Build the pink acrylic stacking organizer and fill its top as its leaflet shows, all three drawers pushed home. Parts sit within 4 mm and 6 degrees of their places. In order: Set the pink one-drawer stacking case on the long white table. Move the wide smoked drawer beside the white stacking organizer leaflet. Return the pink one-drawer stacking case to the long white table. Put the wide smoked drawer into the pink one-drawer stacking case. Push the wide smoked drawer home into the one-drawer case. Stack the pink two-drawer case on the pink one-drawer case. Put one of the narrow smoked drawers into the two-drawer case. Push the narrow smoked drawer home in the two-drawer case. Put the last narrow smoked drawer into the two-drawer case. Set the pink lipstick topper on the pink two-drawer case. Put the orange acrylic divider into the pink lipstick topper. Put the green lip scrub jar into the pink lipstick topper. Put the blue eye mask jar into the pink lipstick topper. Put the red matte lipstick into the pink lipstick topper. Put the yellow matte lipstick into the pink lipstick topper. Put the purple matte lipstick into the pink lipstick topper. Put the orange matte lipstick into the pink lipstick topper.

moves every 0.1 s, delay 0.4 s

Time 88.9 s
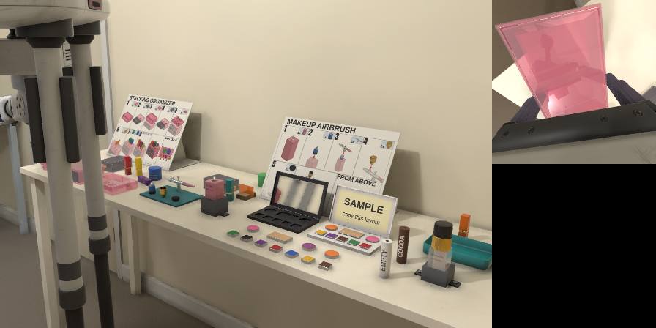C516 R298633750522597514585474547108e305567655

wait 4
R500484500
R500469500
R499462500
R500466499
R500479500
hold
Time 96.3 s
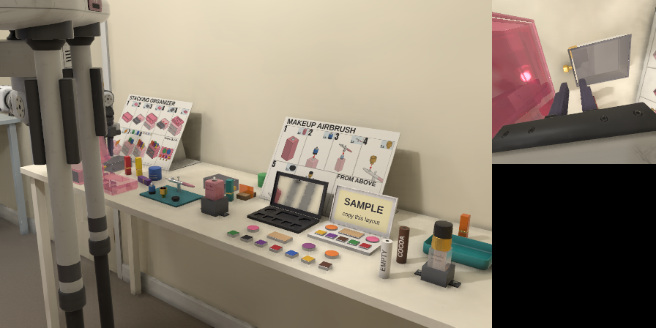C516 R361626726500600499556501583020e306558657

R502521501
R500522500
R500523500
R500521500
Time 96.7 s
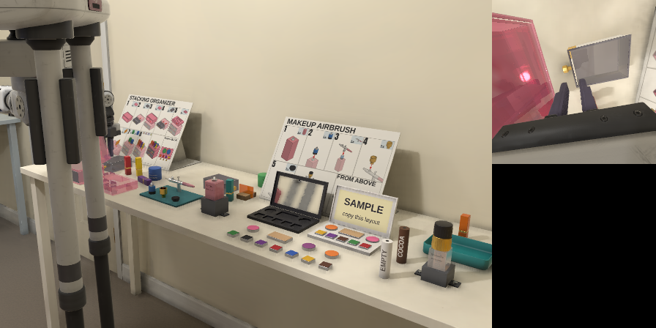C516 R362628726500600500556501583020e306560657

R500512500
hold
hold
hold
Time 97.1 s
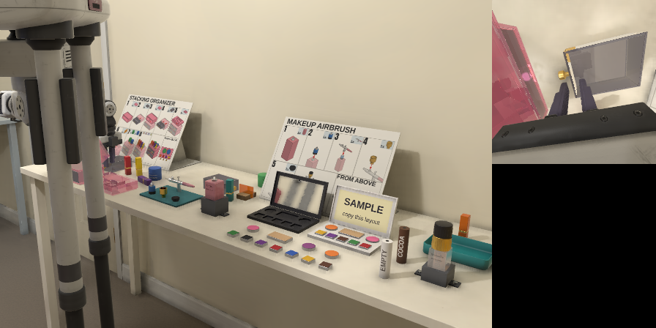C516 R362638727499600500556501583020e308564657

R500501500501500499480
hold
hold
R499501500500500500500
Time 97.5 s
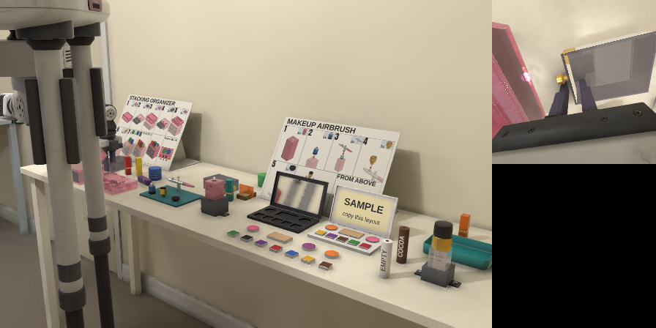C516 R362640727498600500556501583020e308565657

hold
hold
hold
hold
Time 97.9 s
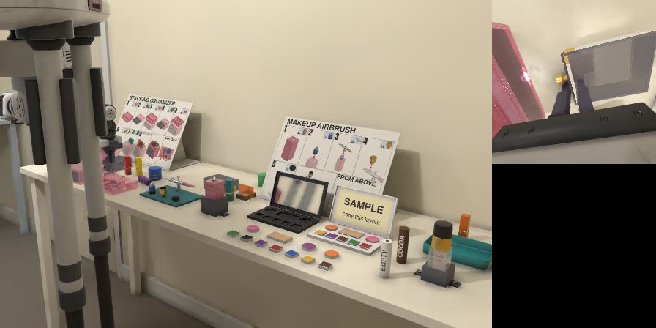C516 R362640727499600500556501583003e308565657

R500485500
R499469500
R499463500
R500469500
R500482500
R500494500
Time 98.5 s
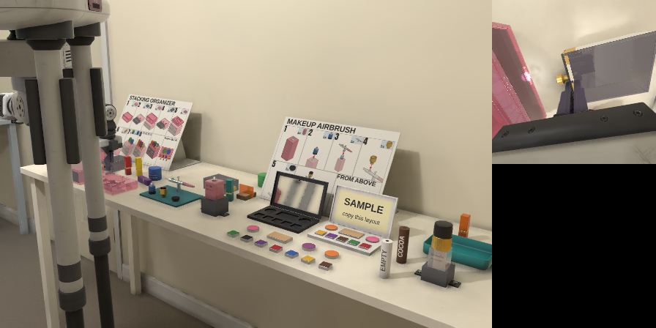C516 R362635727499600500556501583003e307561657

hold
hold
R500487499
R498472498
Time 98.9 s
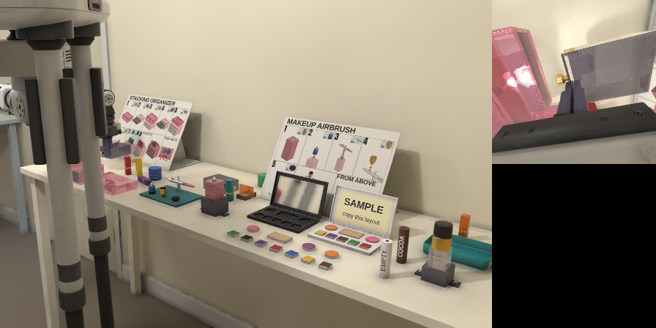C516 R362625726499600500556500583003e306557657

R494460494
R490456487500501500500
R484458479
R479463472500501500500
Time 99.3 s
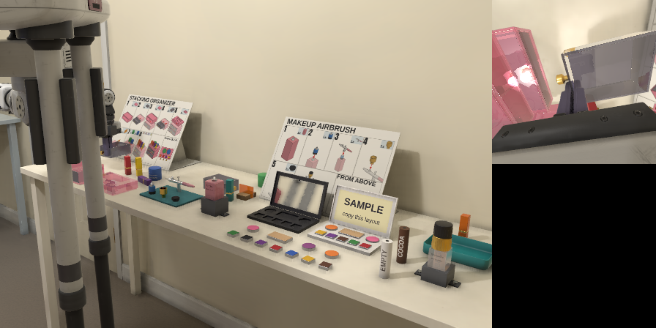C516 R362621726499600500556500583003e305554656

R474471466500501500500
R471479462499502500500
R470485460
R469487459500501499500
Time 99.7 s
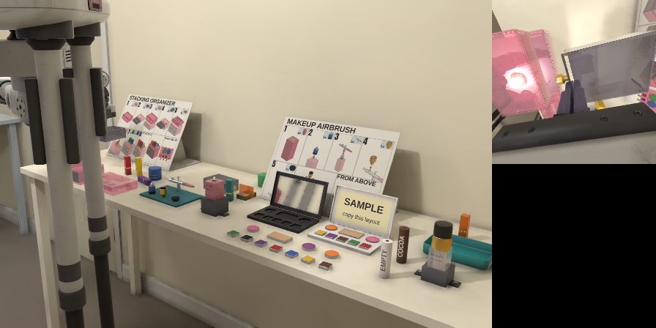C516 R356603719499600501557500582003e297545649

R469490459500501500500
R469492458499502500500
R468495458
R468498458500501500500
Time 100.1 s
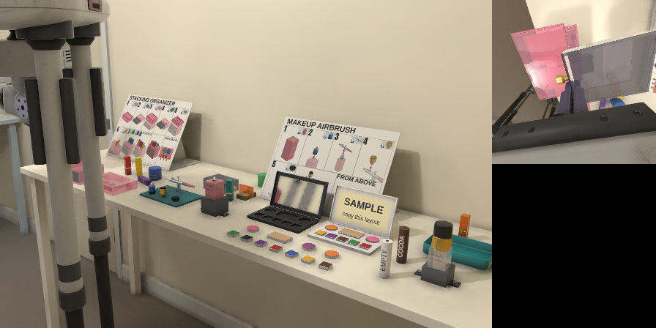C516 R344594703499600501559500581003e284541632

R469502458500501500500
R470507459499502499500
R472518464
R477530470500501500500
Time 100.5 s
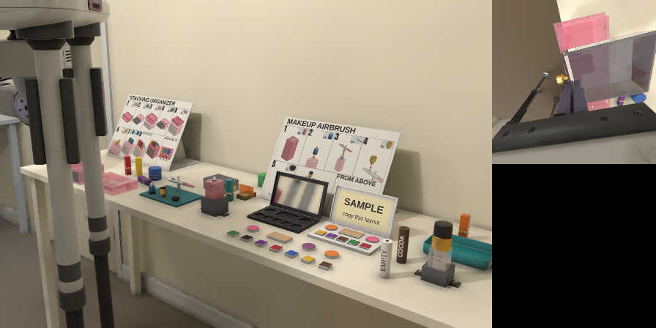C516 R331591685499600501561500580003e275541610

R485540480
R492543489
R497537496
R500526499
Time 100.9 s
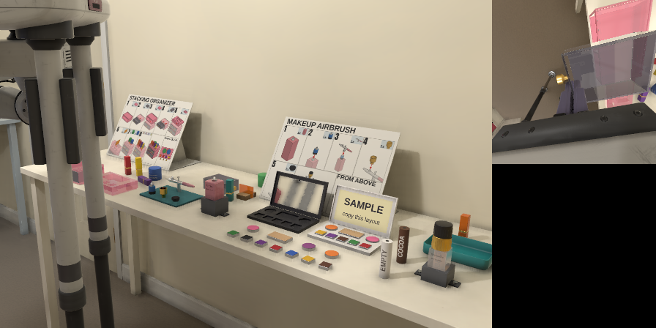C516 R318597668501600500562500578003e271547589

R500513500
R500504500
hold
hold
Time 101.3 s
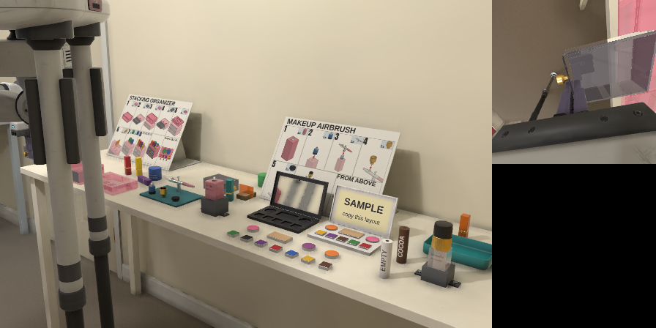C516 R315614663500600500563500578003e271554585

R495499494
R490499488
R488499487
R490500489
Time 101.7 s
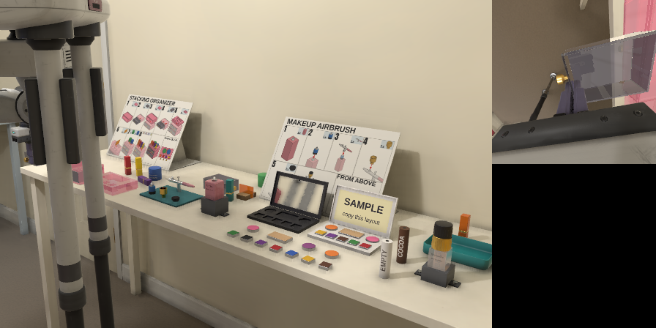C516 R315616663500600500563500578003e271555585

R495500494499501500500
R498500498
R500500500500500500500
hold
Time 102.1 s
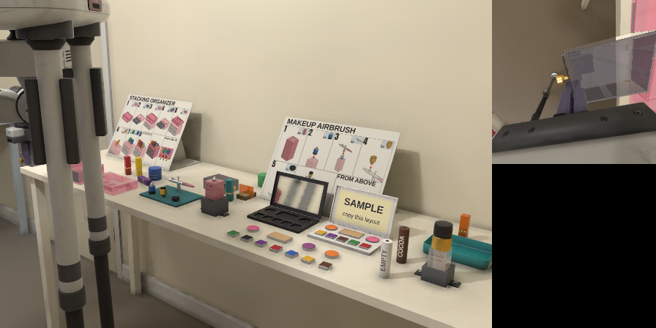C516 R312615659500600500563500578003e271555579

R500499501
R497499506
R495498511
R494499513
R494501513
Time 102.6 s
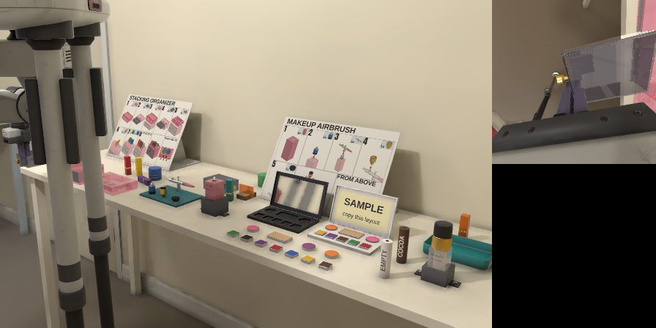C516 R310616657500600500563500578003e271554577

R493507514
R493512515
R494515515
R495514514
